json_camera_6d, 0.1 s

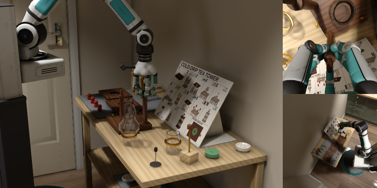R 15 -4 1750, 0 95 31, 86 -16 48, 16, tips 0 -16 145, 15 -4 146, 9 14 145, -10 13 146, -15 -5 146. Base. Camera 715, 0 -95 -31
{"arm": {"position": [0.015, -0.004, 1.750], "rotation": [-0.508, -0.270, 0.818, 0.861, -0.159, 0.483], "gripper": 0.016, "thumb": [0.000, -0.016, 0.145], "index": [0.015, -0.004, 0.146], "middle": [0.009, 0.014, 0.145], "ring": [-0.010, 0.013, 0.146], "little": [-0.015, -0.005, 0.146]}, "base": [0.000, 0.000, 0.000]}

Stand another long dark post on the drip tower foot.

{"arm": {"position": [0.015, 0.001, 1.751], "rotation": [-0.508, -0.270, 0.818, 0.861, -0.159, 0.483], "gripper": 0.001, "thumb": [0.000, 0.005, 0.131], "index": [-0.014, 0.004, 0.123], "middle": [-0.007, -0.010, 0.125], "ring": [0.008, -0.013, 0.123], "little": [0.015, 0.006, 0.122]}, "base": [0.000, 0.000, 0.000]}
